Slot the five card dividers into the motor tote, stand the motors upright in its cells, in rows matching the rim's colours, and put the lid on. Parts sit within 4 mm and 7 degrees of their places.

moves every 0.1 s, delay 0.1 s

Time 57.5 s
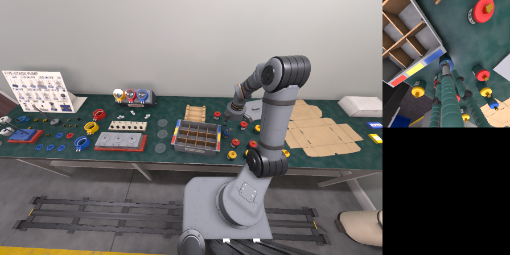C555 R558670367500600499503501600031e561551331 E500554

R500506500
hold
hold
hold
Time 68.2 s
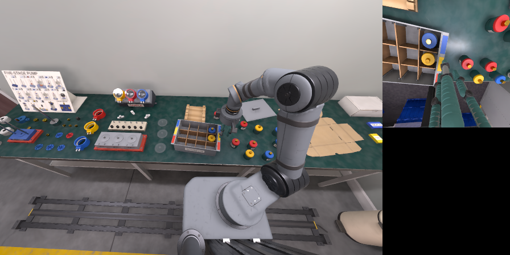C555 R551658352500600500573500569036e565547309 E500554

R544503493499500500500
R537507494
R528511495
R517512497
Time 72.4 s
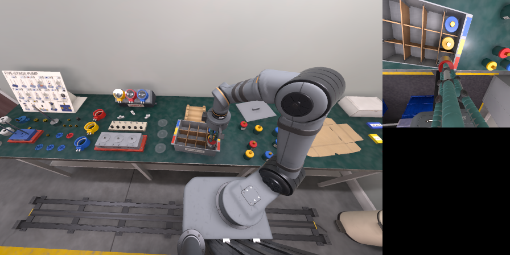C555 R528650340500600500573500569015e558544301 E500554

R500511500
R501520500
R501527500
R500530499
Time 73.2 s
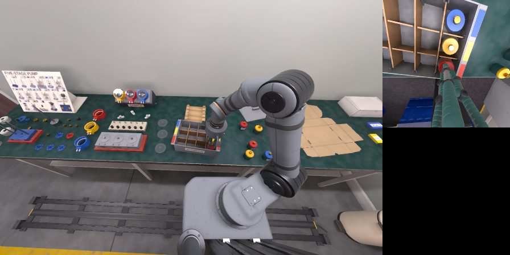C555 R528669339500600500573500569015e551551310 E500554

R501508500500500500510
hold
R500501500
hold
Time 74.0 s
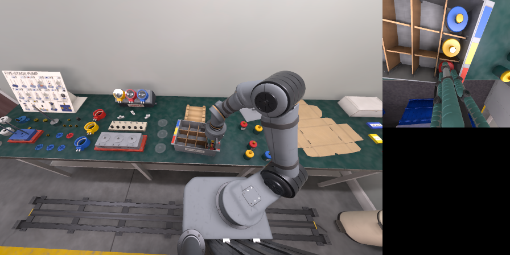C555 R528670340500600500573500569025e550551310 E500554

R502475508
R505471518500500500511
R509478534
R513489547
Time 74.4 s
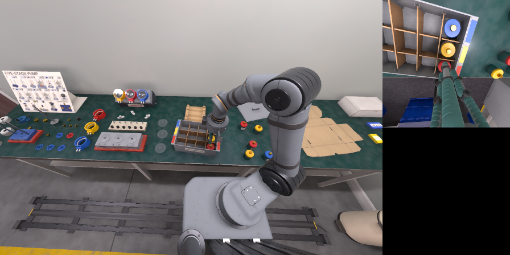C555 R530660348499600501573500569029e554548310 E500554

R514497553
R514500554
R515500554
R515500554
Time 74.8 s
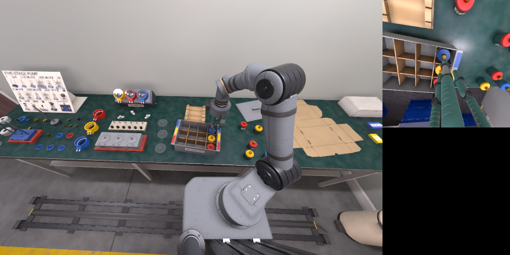C555 R537659370500600499573501569036e555554325 E500554

R515501555e501522536
R514501554
R515501553
R513502551
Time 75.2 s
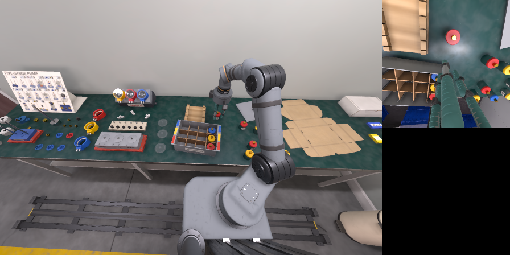C555 R542658390500600499573501569036e555561337 E500554

R511507544
R509511534
R506513520
R502513509501500500500
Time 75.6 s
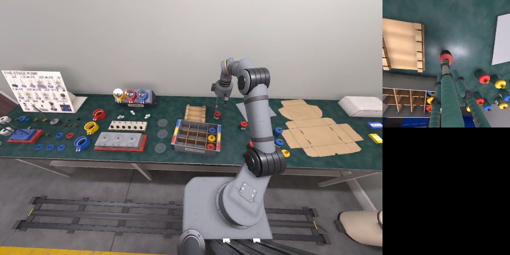C555 R547663408500600499573501569036e555572352 E500554

R500509503
hold
hold
hold
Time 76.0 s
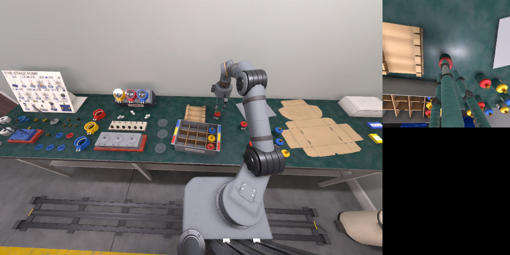C555 R547665409500600500573500569036e555574354 E500554

hold
R500505500
R501511500500500500496
R501516500
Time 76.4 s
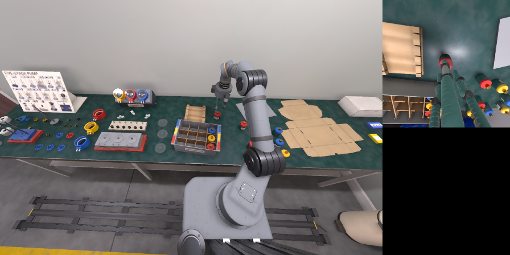C555 R548666409500600500573500569036e555574354 E500554

R501516500500500500465
R500512499
R500505500
R500502500
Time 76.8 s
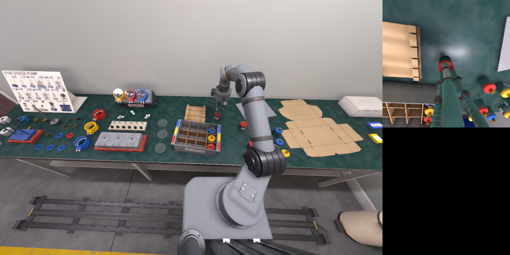C555 R548672409500600500573500569016e555577355 E500554

hold
hold
R501494500
R500484500
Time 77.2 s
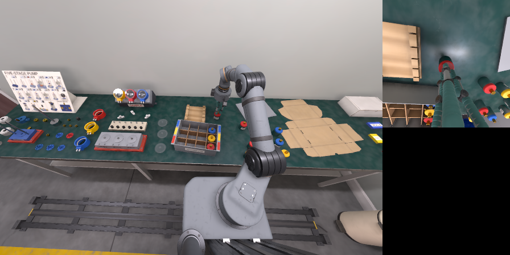C555 R548671408500600500573500569015e555576355 E500554

R500468500
R498455498
R494450490
R489454480
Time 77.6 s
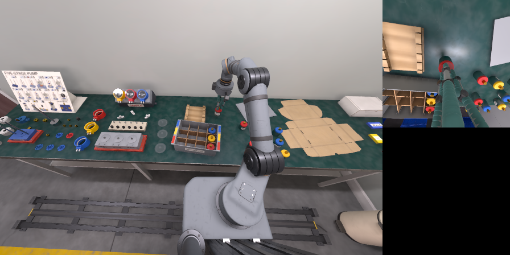C555 R547655407500600500573500569015e555568350 E500554

R482468467e497474470
R477482456e498477465
R475492450
R474497450499500500500
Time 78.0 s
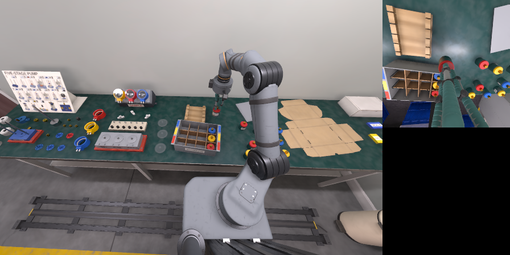C555 R538646390500600501573499569015e553557335 E500554

R473500450
R473500450
R474499450
R475499450
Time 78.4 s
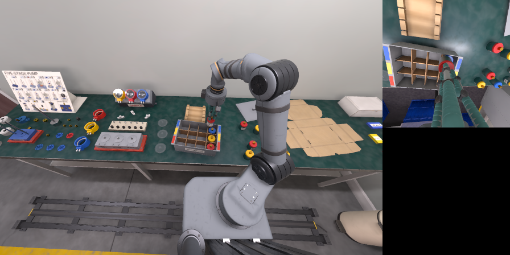C555 R526646369500600501573499569015e551549320 E500554

R474499451
R475500453
R478502459
R483505466
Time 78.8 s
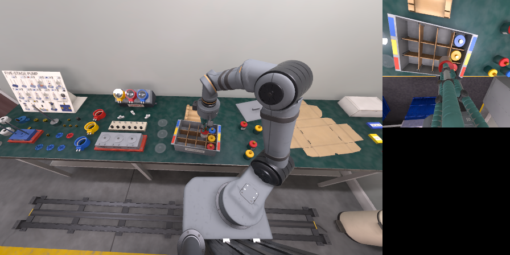C555 R516646349500600501573499569015e549545309 E500554

R489509478
R494511490
R497507497
hold
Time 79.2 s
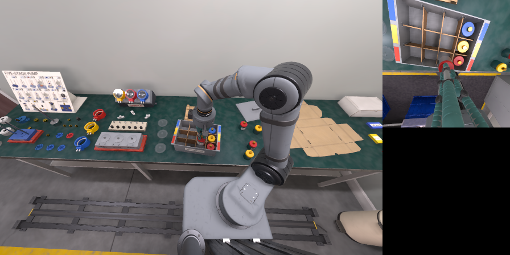C555 R512650342500600500573500569015e547545308 E500554

hold
hold
hold
R501504499
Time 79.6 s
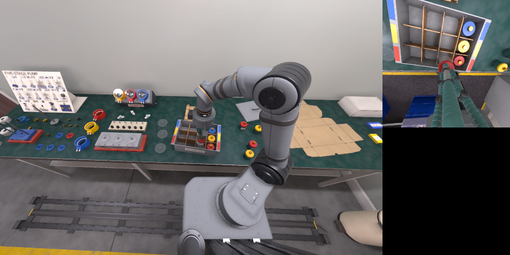C555 R512650342500600500573500569015e547545308 E500554

R501510498
R501519498
R501526499
R501531499
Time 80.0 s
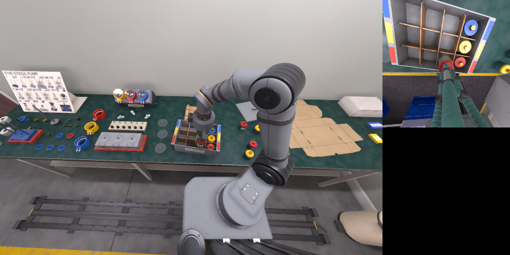C555 R512658342500600500573500569015e545548311 E500554

R500530500
R500524500e492512507
R500516500
R501510500
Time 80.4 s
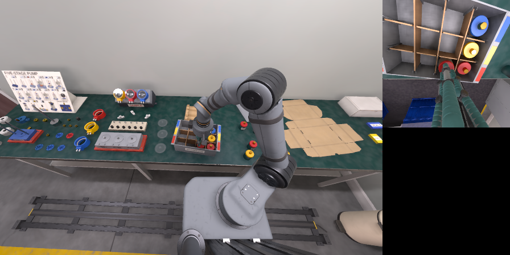C555 R512669342500600500573500569015e541553314 E500554

R500507500500500500510
R500504499
hold
R500500500
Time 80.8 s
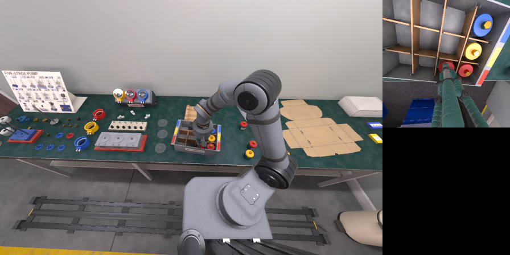C555 R512671342500600500573500569025e540554315 E500554

hold
hold
hold
hold
R500494500
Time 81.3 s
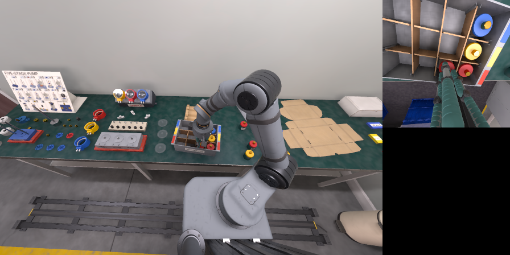C555 R512671342500600500573500569025e540554315 E500554

R501486500
R506477499
R514472497500500500511
R528477495
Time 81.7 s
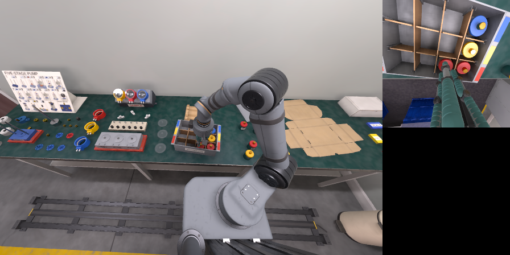C555 R514664342500600500573500569025e545549311 E500554

R541486493
R549494492
R550498492
R550500491
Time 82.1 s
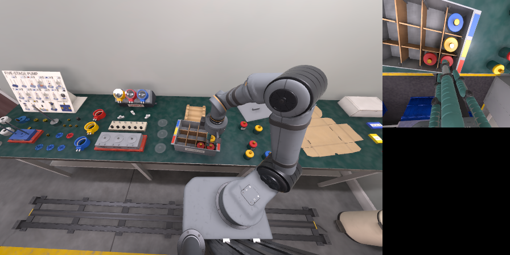C555 R532659339499600500573500569036e558544303 E500554

R550500491
R550500491
R551500491
R551500492
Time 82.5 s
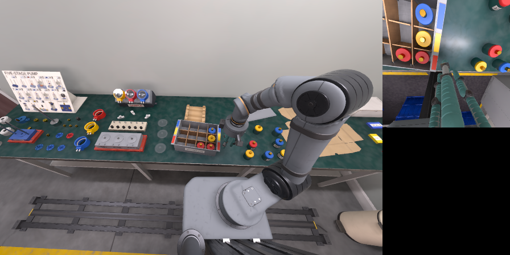C555 R554659334499600500573500569036e569543296 E500554

R550500492
R547501492
R545502492
R538506494
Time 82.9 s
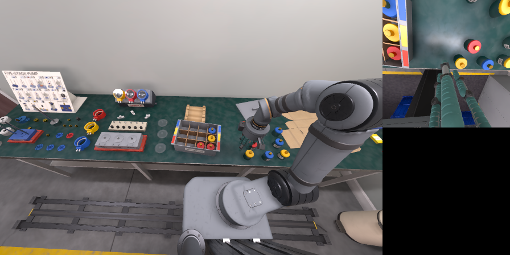C555 R575659331499600500573500569036e578542291 E500554

R529510496500500500500
R517513497
R508513499500500499500
R502508500e501505503
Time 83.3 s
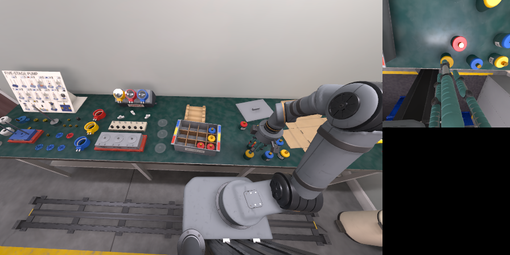C555 R586664329499600500573501569036e582544293 E500554

hold
hold
hold
hold
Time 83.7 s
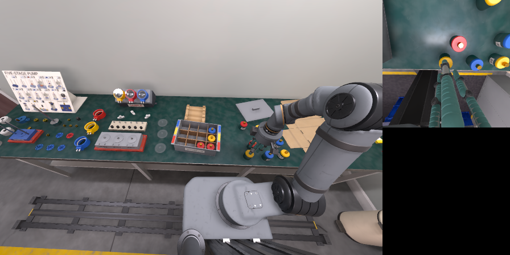C555 R586665329500600500573500569036e582545293 E500554

hold
R500506499
R500512500500500500496
R501515500
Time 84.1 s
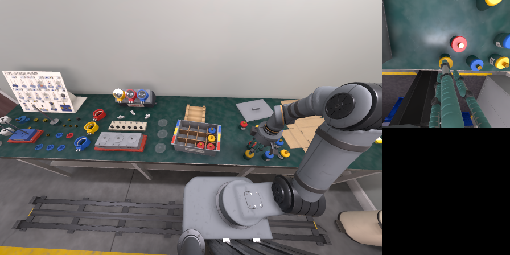C555 R586666329500600500573500569036e582546295 E500554

R501515500500500500464
R500511500
R500506500
R500502500
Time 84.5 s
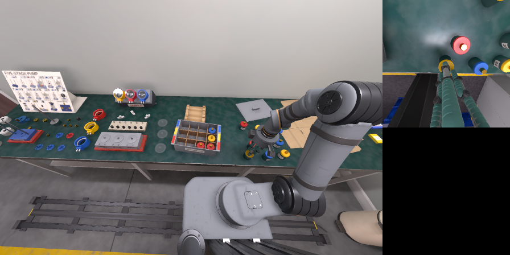C555 R586672329500600499573500569021e583548299 E500554

hold
R500501499
hold
R500500499
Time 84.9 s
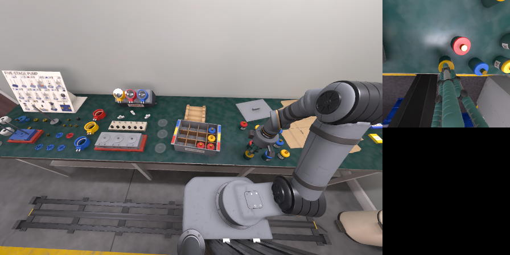C555 R586672329500600500573500569015e583548299 E500554

R500495499
R500487499
R500473501
R498461501
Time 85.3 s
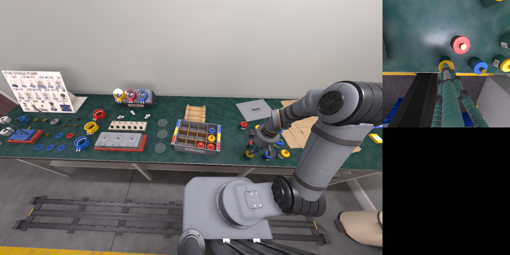C555 R586668328500600499573500569015e582545294 E500554

R493455504
R485455507
R473466512
R462478516
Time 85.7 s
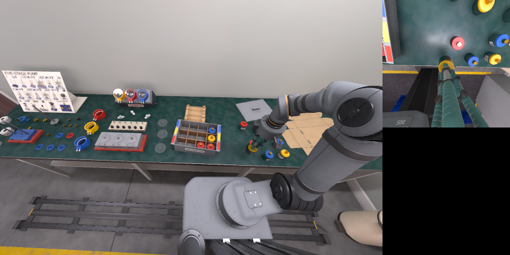C555 R582650331500600500573500569015e578541284 E500554

R456489518500500500500
R453496519
R452499519
R452500519
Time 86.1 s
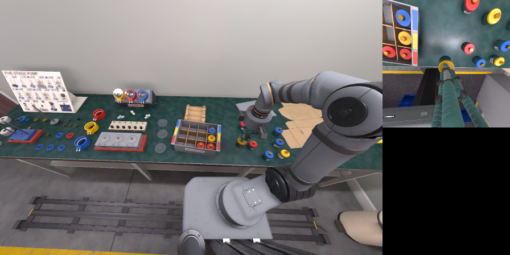C555 R565646337501600500573500569015e574541289 E500554

R452500519
R452500518
R452500518
R452499519
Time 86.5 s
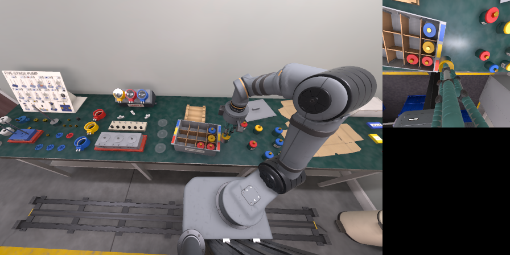C555 R542646346500600499573500569015e562543303 E500554

R453499519
R456501518501500500500e474512522
R463504514e477512518
R471506511
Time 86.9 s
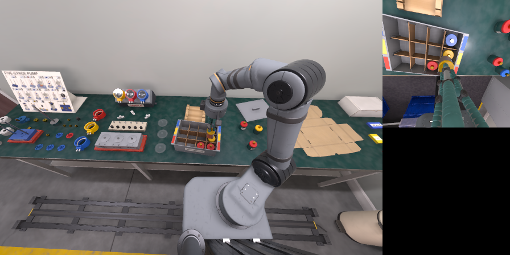C555 R524646354501600499573500569015e553546311 E500554

R481508508
R491510504
R498506500
hold
